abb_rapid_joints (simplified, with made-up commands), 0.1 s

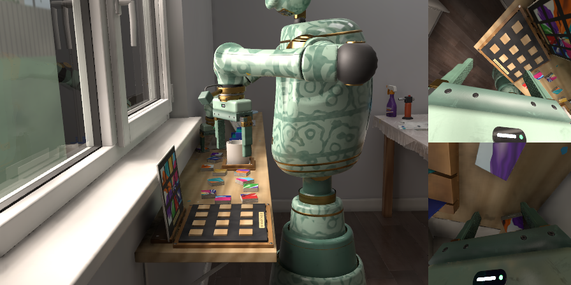R joints 80 72 -112 77 -112 57 -126, 418 -566 24, 8 -13 -99, 85 53 0, 87. L joints 102 107 -95 135 -127 112 -153, 259 436 240, 0 0 -100, 57 -82 0, 110. Torso joints 368. Base. Camera 194 1551 480, 10 -98 -20, -99 -9 -4
T_ROB_R: MoveAbsJ [79.7,72.0,-112.3,77.1,-111.5,56.8,-126.0], v10, fine, tool0;
T_ROB_R: g_MoveTo 87.0;
T_ROB_L: MoveAbsJ [102.1,107.0,-95.4,135.4,-127.2,112.3,-153.4], v10, fine, tool0;
T_ROB_L: g_MoveTo 110.0;
Set_torso [368.5];
Set_base [0.0,0.0,0.0];

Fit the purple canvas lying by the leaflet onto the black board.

T_ROB_R: MoveAbsJ [79.5,71.4,-112.4,77.5,-113.0,55.8,-125.9], v60, fine, tool0;
Set_base [0.0,0.1,0.0];
